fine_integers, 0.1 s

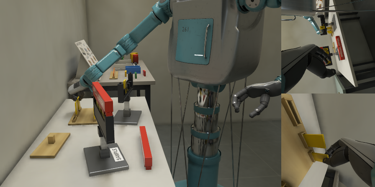R 472 -484 839, -35 -55 -76, 84 -54 0, 2, tips 15 39 124, 21 55 125, 4 56 125. L 236 342 944, 82 4 -58, -17 97 -17, 33, tips 15 -23 124, 21 -71 125, 4 -71 125. Base. Camera 968 765 1216, -57 -78 -26, -80 59 -1
47191,-48358,83879,23338,12845,-8714,151,1521,3926,12423,2136,5531,12540,408,5623,12519,23649,34208,94357,-2843,21688,-920,3339,1530,-2276,12433,2074,-7099,12519,377,-7132,12541,0,0,0

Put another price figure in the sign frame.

47199,-48363,85979,23265,12937,-8686,0,1600,5190,11972,2004,4659,12255,419,5201,12359,23645,34208,94360,-2843,21686,-920,3368,1553,-2294,12432,2071,-7081,12518,382,-7151,12535,7,6,-1
